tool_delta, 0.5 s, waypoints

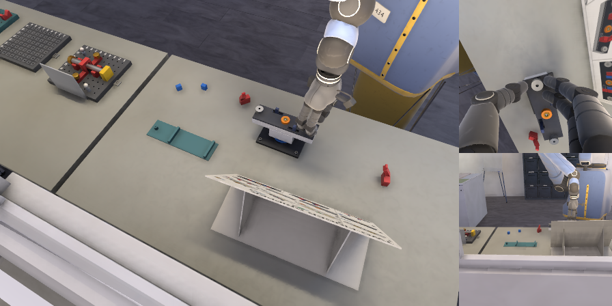R 206 763 563, 0 100 -1, -73 -1 -69, 28, tips 0 -26 177, 15 25 178, -15 25 178. Base. Camera 1746, -5 85 52, 100 6 0

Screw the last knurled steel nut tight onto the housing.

R500501513500500500501t500500500i500500500m500500500 B500500500
